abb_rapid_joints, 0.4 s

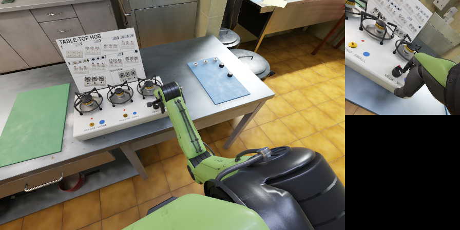R joints 18 3 104 -85 5, 566 -183 87, 0 0 -100, 100 -9 0, 35, tips 15 13 124, 15 81 126, 7 43 74, -10 40 66. Torso joints 807. Base. Head -26 54. Camera 115 -32 672, 52 -25 -81, -44 -90 0
MoveAbsJ [18.3,3.5,103.6,-85.0,5.4], vmax, fine, tool0;
g_MoveTo 34.5;
Set_thumb [15.4,12.6,124.2];
Set_index [15.1,80.9,125.5];
Set_middle [6.6,43.5,74.2];
Set_ring [-9.9,40.5,65.7];
Set_torso [806.7];
Set_base [0.0,0.0,0.0];
Set_head [-25.9,54.5];

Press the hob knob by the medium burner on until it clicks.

MoveAbsJ [20.0,1.7,101.0,-84.0,2.5], vmax, fine, tool0;
g_MoveTo 34.2;
Set_thumb [15.5,12.7,124.2];
Set_index [15.3,80.7,125.5];
Set_middle [6.6,43.5,74.3];
Set_ring [-10.0,40.5,65.1];
Set_head [-25.8,54.5];
